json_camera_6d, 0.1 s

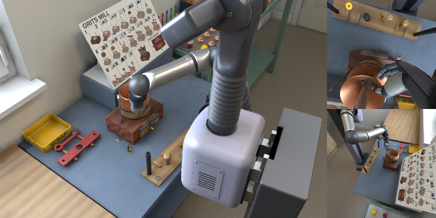R -103 -32 1281, -24 -26 94, 7 96 28, 23, tips 12 22 104, 20 57 105, 5 57 105, -8 34 55. Base. Camera 1795, -1 -73 -69
{"arm": {"position": [-0.103, -0.032, 1.281], "rotation": [0.967, -0.138, 0.214, 0.074, 0.957, 0.281], "gripper": 0.023, "thumb": [0.012, 0.022, 0.104], "index": [0.020, 0.057, 0.105], "middle": [0.005, 0.057, 0.105], "ring": [-0.008, 0.034, 0.055]}, "base": [0.000, 0.000, 0.000]}

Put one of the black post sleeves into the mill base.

{"arm": {"position": [-0.102, -0.034, 1.269], "rotation": [0.967, -0.138, 0.214, 0.074, 0.957, 0.281], "gripper": 0.023, "thumb": [0.012, 0.022, 0.104], "index": [0.020, 0.057, 0.105], "middle": [0.005, 0.057, 0.105], "ring": [-0.008, 0.034, 0.055]}, "base": [0.000, 0.000, 0.000]}
